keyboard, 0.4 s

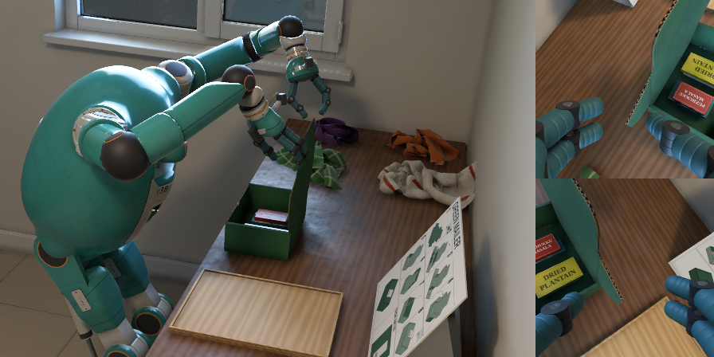R 88 663 1580, 50 82 29, 72 -21 -66, 67, tips 0 -43 145, 12 41 146, -12 41 146. L 168 669 1934, 32 82 -47, -94 19 -30, 35, tips 0 27 145, 12 -25 147, -12 -26 146. Base. Camera 1787, 3 41 91, 100 -7 0

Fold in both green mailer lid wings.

R> d9 f15 w10 x17 thumb 0 11 0 index 0 -10 0 middle 0 -11 0 L> d4 f13 s12
